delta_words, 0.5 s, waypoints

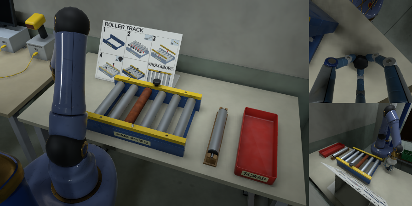R -348 817 868, 0 100 -1, -98 0 18, 29, tips 0 -22 147, 20 12 145, -20 12 146. Base. Camera 841, 1 65 76, 100 -2 0

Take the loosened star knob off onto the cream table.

R right 0 tipaway 0 open 7t500497500i503502501m497502500 B500500500
